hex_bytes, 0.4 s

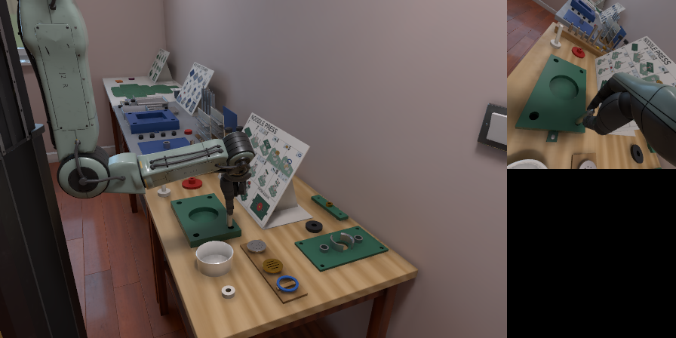R -56 539 936, 0 100 0, -5 0 100, 3, tips 20 41 149, 21 72 150, 8 54 76, -14 52 68. Base. Camera 1397, 1 40 91, 100 -3 0

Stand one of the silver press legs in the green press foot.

7D080C8427C38127FFFF8800800800800800800800800800800800800800800800
